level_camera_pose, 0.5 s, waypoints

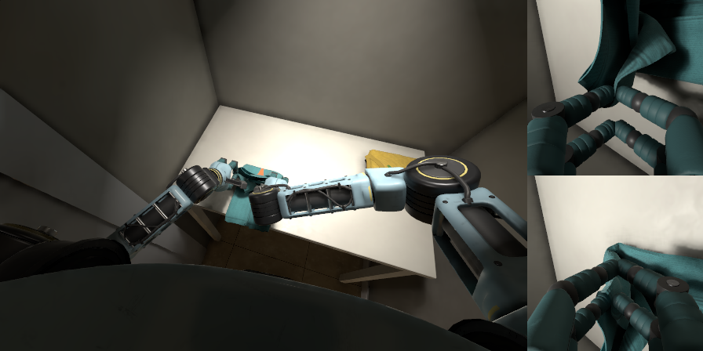R 48 591 298, 19 77 60, -23 63 -74, 0, tips 19 -2 131, 19 7 133, -19 5 132, -19 -10 132. L -111 590 349, 19 77 60, -23 63 -74, 0, tips 19 8 128, 19 -7 128, -19 -5 127, -19 5 127. Base. Camera 719, 0 87 50, 100 0 0
R512648324519577560477563426000t500500500i500500500m500500500r500500500 L472648337519577560477563426000t500500500i500500500m500500500r500500500 B500500500

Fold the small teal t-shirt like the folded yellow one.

R510655317520572566478569431000t500527480i500458466m500461468r500542468 L470655330520572566478569431000t500480489i500531477m500528480r500472480
